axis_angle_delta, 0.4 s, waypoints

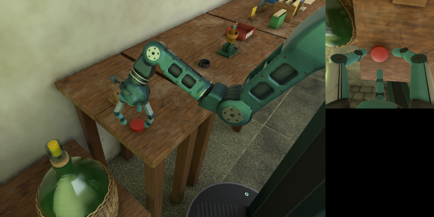R 488 -131 49, 0 0 -100, -89 -46 0, 71, tips 0 -44 153, 38 22 153, -38 22 153. Base. Camera 383 391 593, 2 -73 -69, -100 -6 3

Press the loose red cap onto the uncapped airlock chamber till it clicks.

position: 0.1 0.0 -1.9; gripper: 5.5; thumb: 0.0 1.1 -0.2; index: -1.3 -0.8 -0.3; middle: 1.4 -0.8 -0.3
base: 0.0 0.0 0.0
